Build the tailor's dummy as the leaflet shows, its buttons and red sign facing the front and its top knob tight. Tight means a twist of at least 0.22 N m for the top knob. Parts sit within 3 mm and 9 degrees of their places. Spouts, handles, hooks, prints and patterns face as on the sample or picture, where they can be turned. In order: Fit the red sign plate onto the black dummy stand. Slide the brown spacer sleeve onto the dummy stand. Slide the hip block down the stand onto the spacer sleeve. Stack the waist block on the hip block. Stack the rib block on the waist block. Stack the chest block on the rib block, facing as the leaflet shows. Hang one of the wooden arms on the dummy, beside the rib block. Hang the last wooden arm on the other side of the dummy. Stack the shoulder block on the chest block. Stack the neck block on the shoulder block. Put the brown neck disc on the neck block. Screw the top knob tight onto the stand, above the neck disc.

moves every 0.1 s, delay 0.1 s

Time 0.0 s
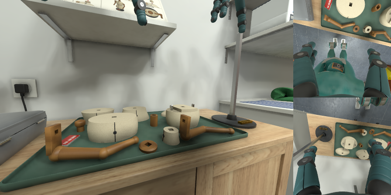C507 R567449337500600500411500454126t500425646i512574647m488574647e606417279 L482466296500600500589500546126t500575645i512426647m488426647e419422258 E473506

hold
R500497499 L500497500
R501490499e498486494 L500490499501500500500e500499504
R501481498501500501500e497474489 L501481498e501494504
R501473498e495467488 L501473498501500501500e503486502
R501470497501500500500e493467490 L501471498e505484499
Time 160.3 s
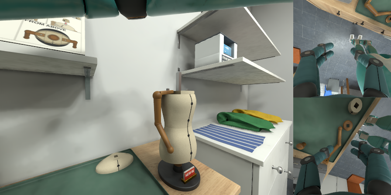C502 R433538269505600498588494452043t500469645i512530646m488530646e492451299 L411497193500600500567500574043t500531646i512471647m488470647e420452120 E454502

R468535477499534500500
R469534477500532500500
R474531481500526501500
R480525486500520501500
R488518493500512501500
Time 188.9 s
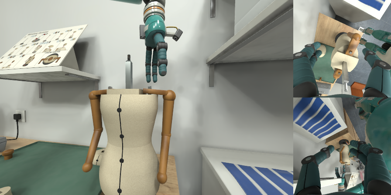C502 R591480240459586531437498423039t500471645i512527647m488527647e629477166 L506486325503600501521501402107t500562646i512438647m488438647e439441291 E510502

L482517532500466500500
L480525531500466500500
L478533530500466500500
L478537529500466501500
L478538528500466501500
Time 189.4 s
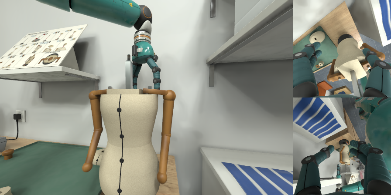C502 R591480240459586531437498423039t500471645i512527647m488527647e629477166 L496496342502600502575500434107t500563646i512438647m488438647e438446293 E510502

L478538527500466500500
L477539525500466500500
L476541522500466500500
L476542519500466500500
L475543517500466500500
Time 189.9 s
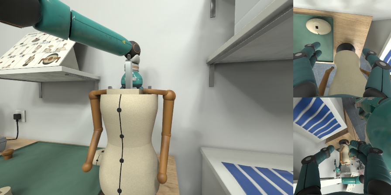C502 R591480240459586531437498423039t500471645i512527647m488527647e628477166 L484517356500600502600500492107t500563646i512438647m488438647e436457297 E510502

L475543515500466500500
L475542514500467500500
L473540512500467500500
L471537509500466500500e492517501
L469533506500466500500e487513500
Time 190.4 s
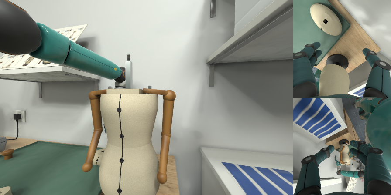C502 R591480240459586531437498423039t500471645i512527647m488527647e628477166 L470539364499600501585500552107t500563646i512438647m488438647e433470299 E510502

L468530503500466500500e484512499
L467530501500466500500
L469527501501468499500
L474526500500474499500
L480522500500480500500
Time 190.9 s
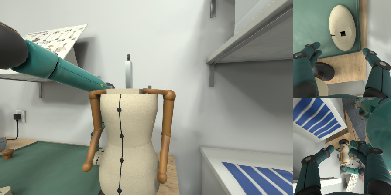C502 R591480240459586531437498423039t500471645i512527647m488527647e629477166 L453556366500600501539499592107t500563646i512438647m488438647e425477299 E510502

L488515501500488500500
L494510500500494500500
hold
hold
hold
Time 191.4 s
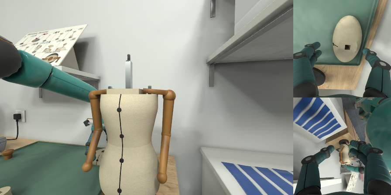C502 R591480240459586531437498423039t500471645i512527647m488527647e628477166 L447563366500600500518500598107t500563646i512438647m488438647e423481298 E510502

L500505501
L500512501500501500500
L500518501
L499519501
L498515498
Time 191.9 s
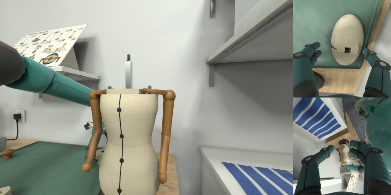C502 R591480240459586531437498423039t500471645i512527647m488527647e628477166 L447569366500600500519500598107t500563646i512438647m488438647e425484299 E510502

L499508494
L498503491
L498503490t500499500
L497502490499500501500t500498500
L498502490t500497500
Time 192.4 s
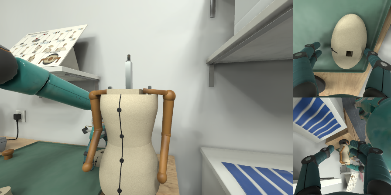C502 R591480240459586531437498423039t500471645i512527647m488527647e628477166 L446572363500600501519499598111t500566645i512438647m488438647e421485298 E510502

Lt500496501
Lt500496501
L500501504t500496501
L501501509
L502500509
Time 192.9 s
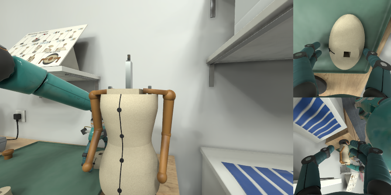C502 R591480240459586531437498423039t500471645i512527647m488527647e629477166 L446572362499600501519500598107t500562646i512438647m488438647e420484298 E510502

L502499506t500501500
hold
L500500501
Lt500501500
hold
hold
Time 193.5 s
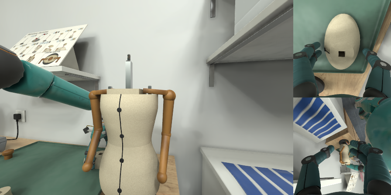C502 R591480240459586531437498423039t500471645i512527647m488527647e628477166 L446572365499600500520500598107t500563646i512438647m488438647e424486298 E510502

hold
L500501500
hold
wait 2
L500501499500501500500
L500502499
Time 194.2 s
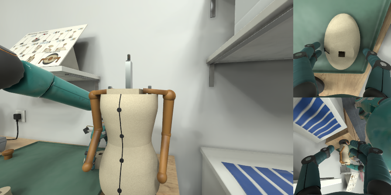C502 R591480240459586531437498423039t500471645i512527647m488527647e628477166 L446572365499600500520500598108t500563646i512438647m488438647e424486298 E510502

L500504499500501500500
L501505499
L501504499
L500503500
hold
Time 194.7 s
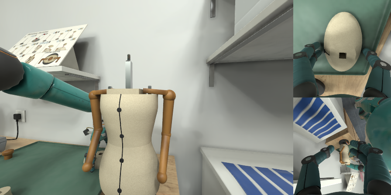C502 R591480240459586531437498423039t500471645i512527647m488527647e628477166 L447574364499600500521500598108t500563646i512438647m488438647e424487298 E510502

hold
hold
L500501500t500495500i500504500m500505500
L500500500
Li500504500
Lt500497500i500505500m500505500
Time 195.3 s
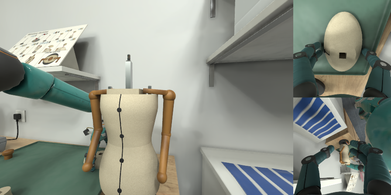C502 R591480240459586531437498423039t500471645i512527647m488527647e628477166 L447574364499600500521500598102t500560646i512440647m488441647e425488298 E510502

Li500505500m500505500
Lt500498500i500505500m500505500
Lt500498500i500505500m500506500
Lt500497500i500505500m500506500
Lt500497500i500505500m500506500
Lt500496500i500506500m500506500
Lt500501500i500506500m500501500
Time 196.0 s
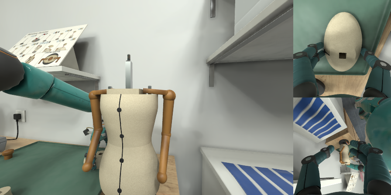C502 R591480240459586531437498423039t500471645i512527647m488527647e628477166 L447574364499600500521500598089t500555645i512448646m488449646e424487298 E510502

Li500501500
Lt500486501i500509501m500511501
Lt500471498i500519499m500521499
Lt500461494i500528497m500529497
Li500528497
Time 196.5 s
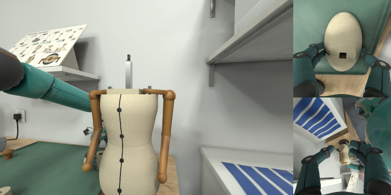C502 R591480240459586531437498423039t500471645i512527647m488527647e628477166 L447574364499600500521500598084t500553646i512451646m488451646e424487298 E510502

Lt500462494i500530496m500531496
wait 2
L500498500
L501494500
L505486501
L512479501
L521474501
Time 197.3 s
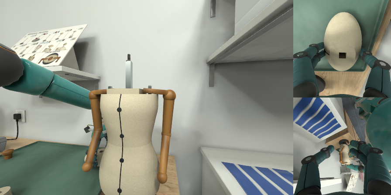C502 R591480240459586531437498423039t500471645i512527647m488527647e629477166 L448570364499600500521500598084t500552645i512451646m488451646e424485298 E510502

L529470500
L531464498
L528459497
L522453494
L516449492499499499500
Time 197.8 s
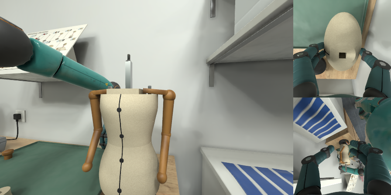C502 R591480240459586531437498423039t500471645i512527647m488527647e628477166 L462551364499600501521500598084t500552645i512451646m488451646e429475299 E510502

L512446492e499465495
L511446491e501466494
L512446490
L513446489500499500500
L512449487
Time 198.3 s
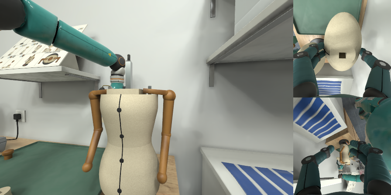C502 R591480240459586531437498423039t500471645i512527647m488527647e628477166 L469522359500600500520500598084t500552645i512451646m488451646e428458296 E510502

L512449484
L512449480
L513450478
L513451477
L513451477
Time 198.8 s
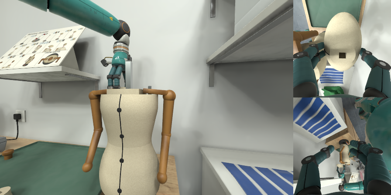C502 R591480240459586531437498423039t500471645i512527647m488527647e629477166 L476495349500600500519500598084t500552645i512451646m488451646e429443291 E510502

L512451477499499500500
L512452477
L513456474
L513464469
L513476463e495480485
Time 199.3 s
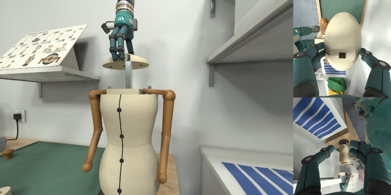C502 R591480240459586531437498423039t500471645i512527647m488527647e628477166 L483470336500600500518500598084t500552645i512451646m488451646e432431285 E510502

L512487460e489483485
L510498464e489488489
L508504472
L504506484500499500500
L502504492
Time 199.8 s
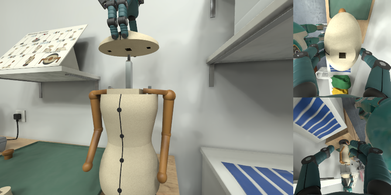C502 R591480240459586531437498423039t500471645i512527647m488527647e629477166 L489466318500600500518500598084t500552645i512451646m488451646e426423278 E510502

hold
hold
hold
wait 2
L501500501
hold
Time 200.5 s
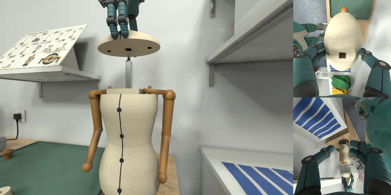C502 R591480240459586531437498423039t500471645i512527647m488527647e629477166 L489467317500600500517500599084t500552645i512451646m488451646e426423278 E510502

hold
hold
L500501501
L499502501
L499505501
L499507501
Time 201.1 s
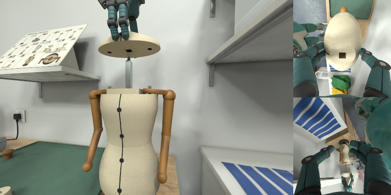C502 R591480240459586531437498423039t500471645i512527647m488527647e628477166 L489468317500600500517500599084t500552645i512451646m488451646e426423278 E510502

L500510501
L500511501499501500500
L500512500
L500513500500500500500
L500516500
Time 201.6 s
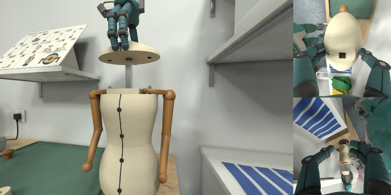C502 R591480240459586531437498423039t500471645i512527647m488527647e628477166 L489474318500600499518501598084t500552645i512451646m488451646e425425280 E510502

L500519500
L500526501
L500528501
L500524501
L500517501
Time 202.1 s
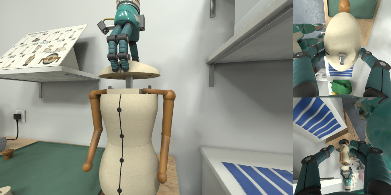C502 R591480240459586531437498423039t500471645i512527647m488527647e629477166 L489486317500600499518501598083t500552645i512451646m488451646e423429282 E510502

L500509501
hold
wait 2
L500501501
L500503502
L500505502
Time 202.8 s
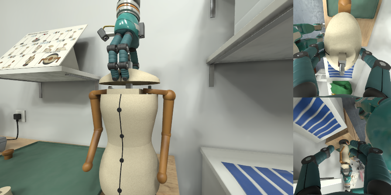C502 R591480240459586531437498423039t500471645i512527647m488527647e629477166 L489489317500600500518500598083t500552645i512451646m488451646e422431283 E510502

L500505502
L500505502
L500505502
L499506502
L499505502
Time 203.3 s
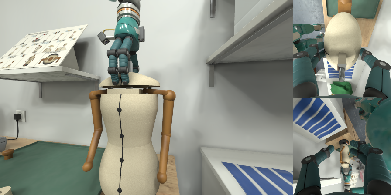C502 R591480240459586531437498423039t500471645i512527647m488527647e629477166 L489492318500600499518501598083t500552645i512451646m488451646e422431284 E510502

L500505502
L500506502
L500506502
L499507502
L500500501500500500500
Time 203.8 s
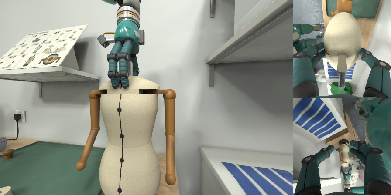C502 R591480240459586531437498423039t500471645i512527647m488527647e629477166 L489493318500600500518500598084t500552645i512451646m488451646e422432284 E510502

L500499502
hold
hold
hold
hold
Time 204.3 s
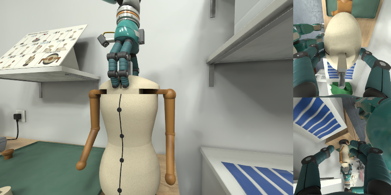C502 R591480240459586531437498423039t500471645i512527647m488527647e629477166 L489493318500600500518500598083t500552645i512451646m488451646e422432284 E510502

L500499502t500467496i500528497m500528497
Lt500484500i500513500m500513500
Lt500501500i500499500m500499500
L500499502t500502500i500498500m500498500
Lt500503500i500498500m500498500
Lt500504500i500498500m500498500
